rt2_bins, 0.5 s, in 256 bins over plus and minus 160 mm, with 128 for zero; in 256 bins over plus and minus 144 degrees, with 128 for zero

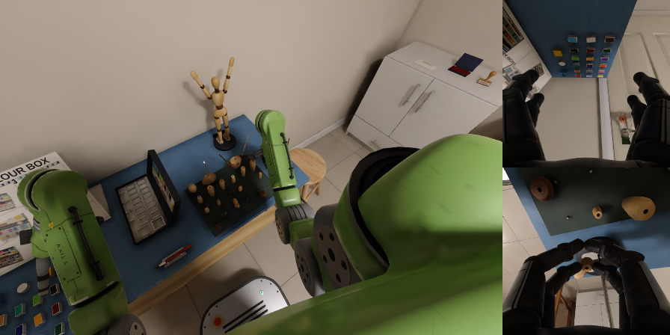R 486 -353 831, -1 -13 -99, 100 -5 0, 0, tips 19 -10 144, 18 5 143, -18 15 146, -18 -14 146. L 427 342 975, -5 58 -81, -100 -9 0, 125, tips 18 70 147, 18 -70 146, -18 -70 147, -18 70 147. Base. Head -29 54. Camera 97 -36 1517, 51 -28 -81, -49 -87 0

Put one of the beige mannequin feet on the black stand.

0 133 121 209 128 128 105 255 128 128 128 128 128 128 128 128 128 128 128 128 128 128 128 128 128 128 4 128 128 128 128 128 128 128 128 128 128 128 128 128 128 128 128 128
